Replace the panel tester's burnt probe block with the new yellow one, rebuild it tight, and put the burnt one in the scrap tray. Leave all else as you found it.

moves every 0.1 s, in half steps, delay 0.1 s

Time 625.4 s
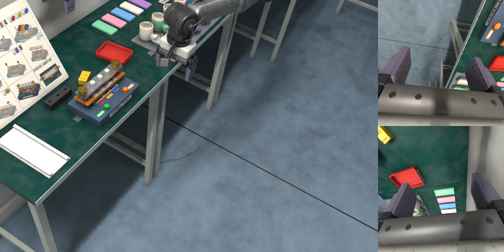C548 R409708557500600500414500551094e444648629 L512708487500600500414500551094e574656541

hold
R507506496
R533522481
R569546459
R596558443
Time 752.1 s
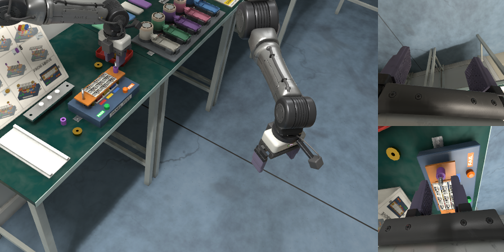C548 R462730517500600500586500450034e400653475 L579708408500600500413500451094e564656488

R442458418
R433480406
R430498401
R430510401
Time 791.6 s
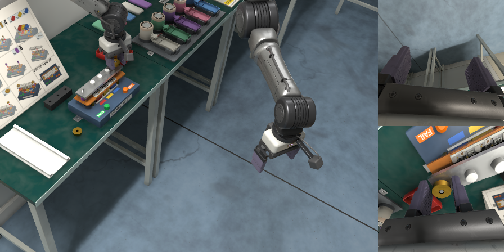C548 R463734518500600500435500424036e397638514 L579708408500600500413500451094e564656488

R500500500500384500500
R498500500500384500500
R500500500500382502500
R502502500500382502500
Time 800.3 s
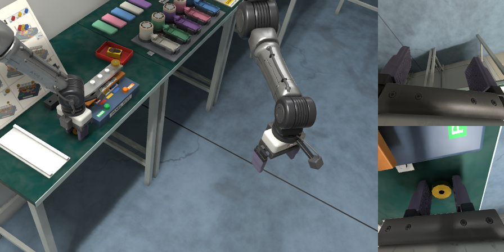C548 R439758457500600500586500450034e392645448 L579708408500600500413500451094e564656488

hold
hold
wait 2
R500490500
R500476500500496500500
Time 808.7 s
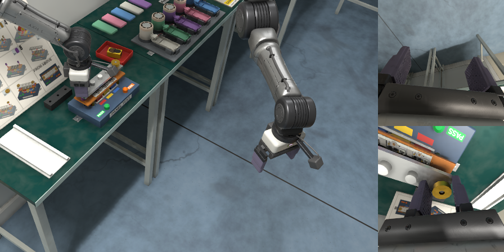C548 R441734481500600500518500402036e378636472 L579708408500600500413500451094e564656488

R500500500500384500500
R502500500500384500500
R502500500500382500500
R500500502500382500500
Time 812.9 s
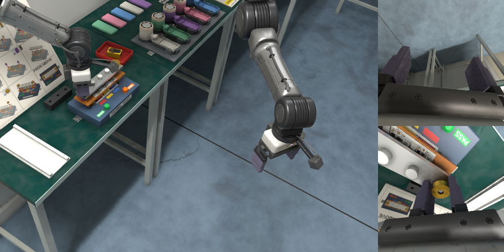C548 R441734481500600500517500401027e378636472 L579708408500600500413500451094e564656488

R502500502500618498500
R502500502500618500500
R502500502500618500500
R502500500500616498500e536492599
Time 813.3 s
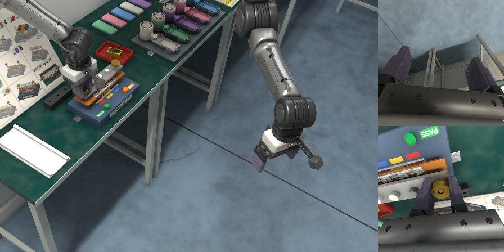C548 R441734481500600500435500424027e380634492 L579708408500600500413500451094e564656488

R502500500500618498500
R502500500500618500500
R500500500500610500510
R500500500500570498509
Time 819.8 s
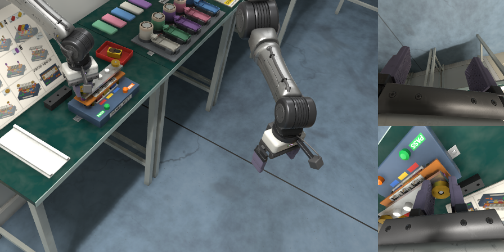C548 R441734481500600500411500455027e384633501 L579708408500600500413500451094e564656488

R500500502500610500510
R500500502500570500509
R500500502500526500500
hold
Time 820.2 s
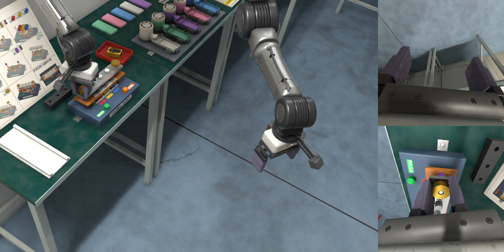C548 R441734481500600500404500527028e395632520 L579708408500600500413500451094e564656488

R500500500500492500500e489500488
R502500500500450500500e461502451
R502500498500406500500
R500500498500386500500
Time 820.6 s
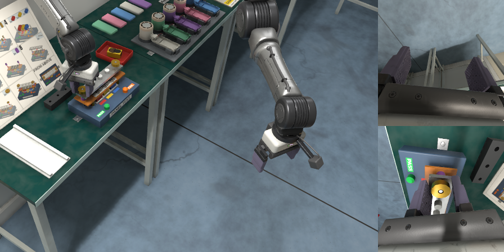C548 R441734481500600500401500514036e392632516 L579708408500600500413500451094e564656488

R500500500500382500500
R500500502502384500500
R500500500502384500500
R500500500500384500500
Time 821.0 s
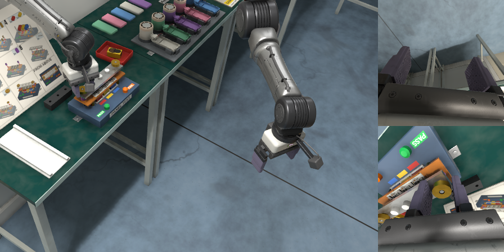C548 R441734481500600500426500433036e381634494 L579708408500600500413500451094e564656488

R500500500500384500500
R500500500502384500500
R500500500502384500500
R500500500500382500500
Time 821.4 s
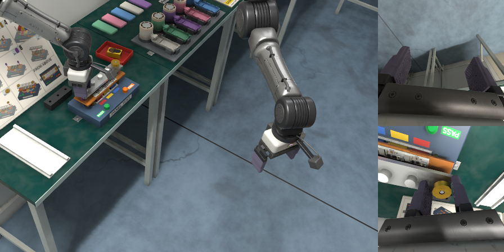C548 R441734481500600500504500400036e379636474 L579708408500600500413500451094e564656488

R500500500500382500500
R500500500500384500500
R500500500500384500500
R502500502500384500500
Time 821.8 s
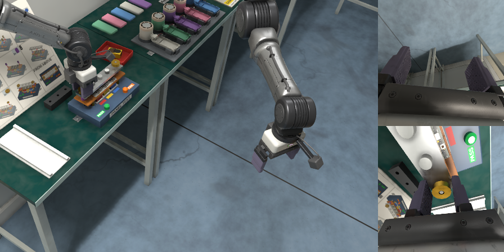C548 R441734481500600500580500440036e381637459 L579708408500600500413500451094e564656488

R502500500500384500500
R500500500500382500500
R500500500500382500500
R500500500500382500500
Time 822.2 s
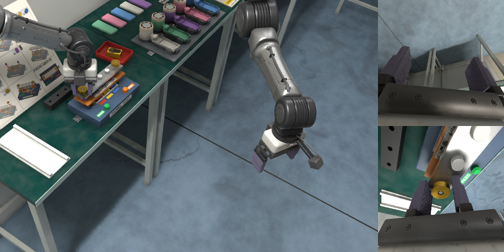C548 R441734481500600500597500523036e386639447 L579708408500600500413500451094e564656488

R500500500500384502500
R500500500500384502500
R502500502502384500500
R500500500502382500500
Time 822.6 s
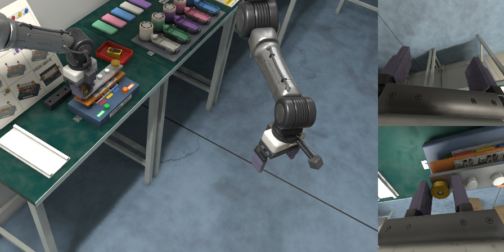C548 R441734481500600500544501590036e392640436 L579708408500600500413500451094e564656488

R500500500500382500500
R502500500500384500500
R500500500500390500480
R500500500500432500500
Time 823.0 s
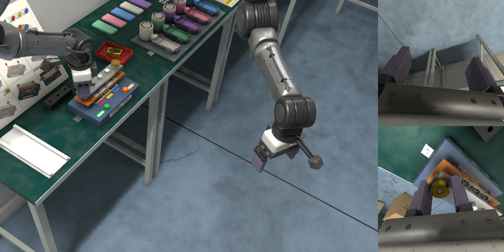C548 R441734481500600500458500591036e402641427 L579708408500600500413500451094e564656488

R500500500500476500500
hold
hold
hold
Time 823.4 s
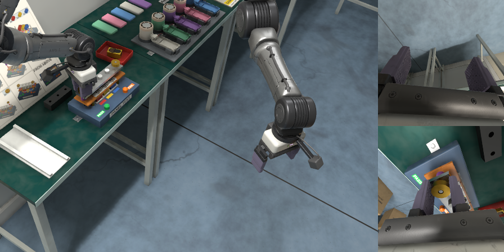C548 R441734481500600500433500574028e406642423 L579708408500600500413500451094e564656488

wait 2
R498500502500550500500
R500500502500598500500
R498500500500616500500
R498500502502618500500
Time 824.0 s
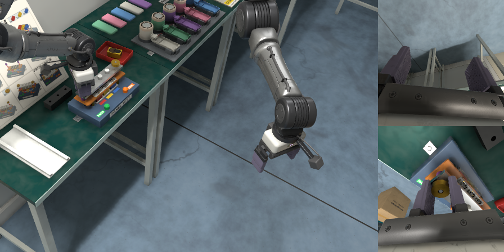C548 R441734481500600499463501593027e401641427 L579708408500600500413500451094e564656488

R498500502502620500500
R498500502502618500500
R499500504502618500500
R499500504502620500500
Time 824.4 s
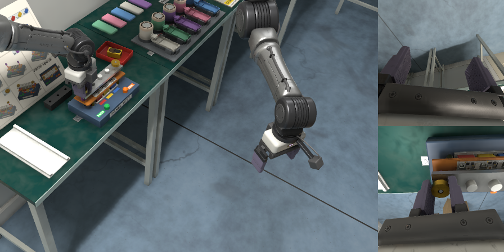C548 R441734481500600499547500588027e392640437 L579708408500600500413500451094e564656488

R499500504502620500500
R499500506502618500500
R499500506502618500500
R501500506502620500500
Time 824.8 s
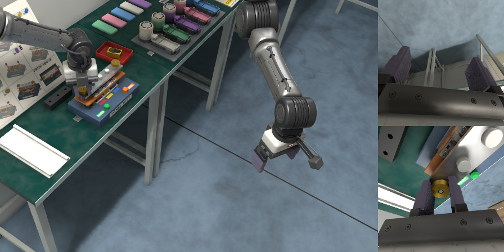C548 R441734481500600500595500530027e385639448 L579708408500600500413500451094e564656488

R501500506502620498500e480496551
R501500506502618498500
R503500505500618500500
R503500505500620500500
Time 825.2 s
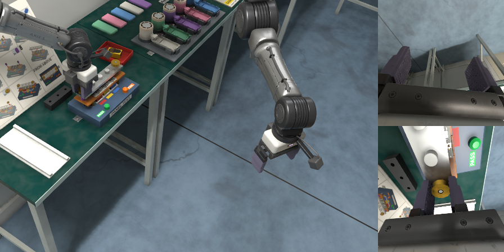C548 R441734481500600500584500446027e381637459 L579708408500600500413500451094e564656488

R505500505500620498500
R505500503500618498500
R505500503500620498500
R504500501500620498500
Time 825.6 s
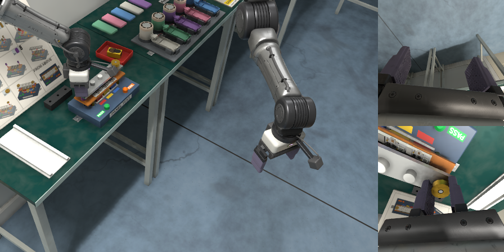C548 R441734481500600500501500400027e378636474 L579708408500600500413500451094e564656488

R504500501500620498500
R504500501500618498500
R504500499500618498500
R504500499500620500500
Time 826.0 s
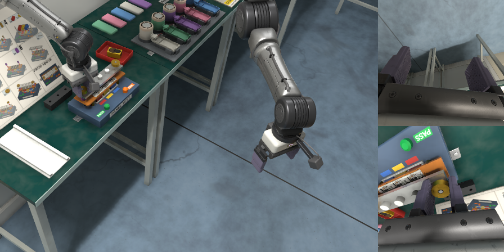C548 R441734481500600500423500436027e381634495 L579708408500600500413500451094e564656488

R502500498500620500500
R502500498500610500510e563494593
R500500498500570500509
R500500498500526500500
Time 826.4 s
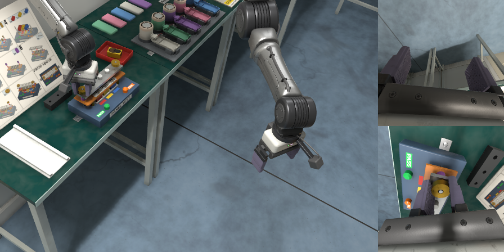C548 R441734481500600500401500517027e393632517 L579708408500600500413500451094e564656488

hold
hold
hold
R500500500500492500500
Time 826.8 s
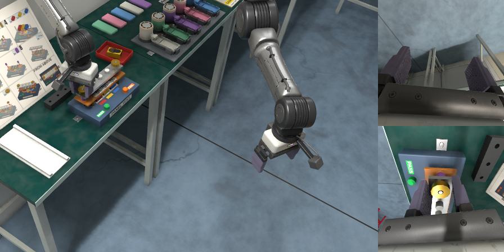C548 R441734481500600500404500528036e395632519 L579708408500600500413500451094e564656488

R500500500500454500500
R500500500500412500500
R500500498500394500500
R500500500500390500500e447506395
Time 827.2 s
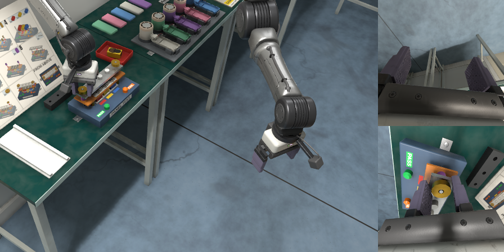C548 R441734481500600500400500495036e389633512 L579708408500600500413500451094e564656488

R500500500500390500500
R498500500500390500500
R500500500502390500500
R500500500502392500500
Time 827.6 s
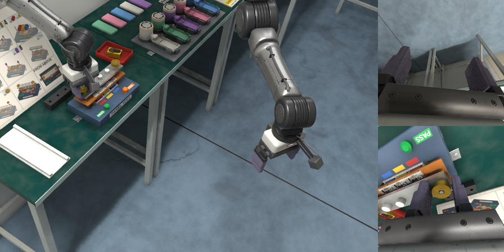C548 R441734481500600499429499430036e380634490 L579708408500600500413500451094e564656488

R500500500500392500500
R500500500500390500500
R500500500502390500500
R502500500502392500500
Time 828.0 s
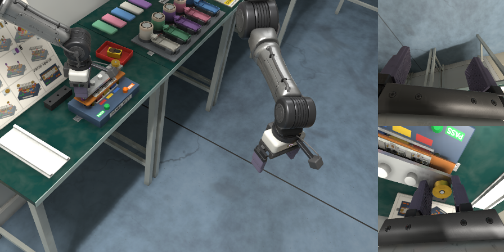C548 R441734481500600500514500401036e379636472 L579708408500600500413500451094e564656488

R500500500500392500500
R500500502500390500500
R500500500500390500500
R502500500500390500500
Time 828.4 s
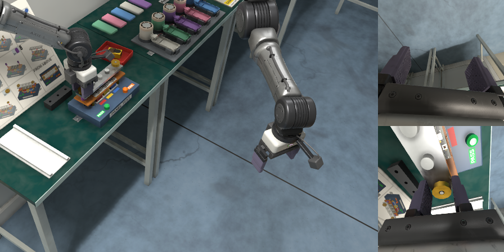C548 R441734481500600500582500443036e381637458 L579708408500600500413500451094e564656488

R500500500500390500500
R500500500500398500480
R500500500500436500500
hold
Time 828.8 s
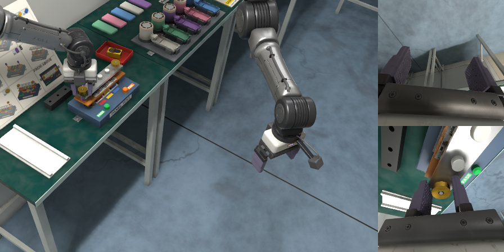C548 R441734481500600500599500511036e386639447 L579708408500600500413500451094e564656488

hold
hold
hold
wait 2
R502500502502542500500
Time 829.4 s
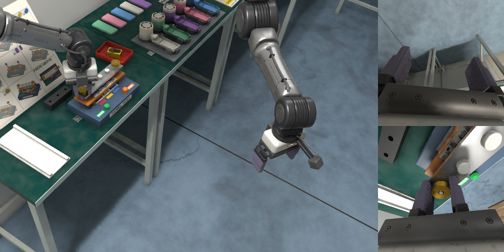C548 R441734481500600500596500530028e386639446 L579708408500600500413500451094e564656488

R502500502502582500500
R502500502500598500500
R500500500500598500500
R500500500500600500500
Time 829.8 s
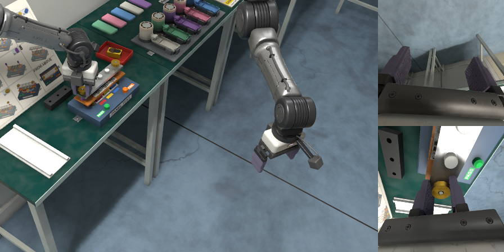C548 R441734481500600500600500491028e383638452 L579708408500600500413500451094e564656488

R500500500500600500500
R500500500500600500500
R500500500500598500500
R500500500500598500500
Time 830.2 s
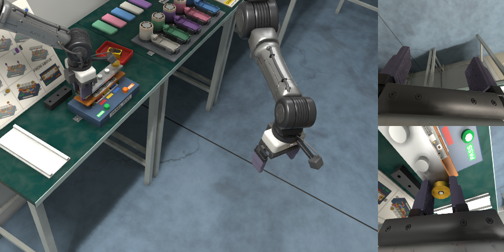C548 R441734481500600500567500426028e380637463 L579708408500600500413500451094e564656488

R500500502500600500500
R500500502500600500500e497494560
R500500502500598500500
R498500502500598500500
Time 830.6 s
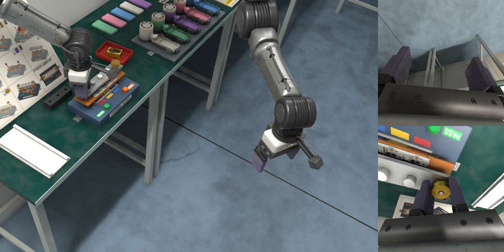C548 R441734481500600500498500400028e379636476 L579708408500600500413500451094e564656488

R498500502500600500500
R498500502500600500500
R500500502500598500500
R500500502500598500500
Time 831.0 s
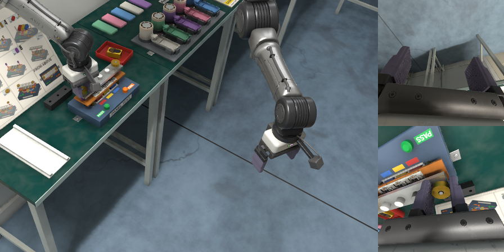C548 R441734481500600500425500434028e381634493 L579708408500600500413500451094e564656488

R500500502500600500500
R500500502500600500500
R500500502500592500500
R501500504500558500500
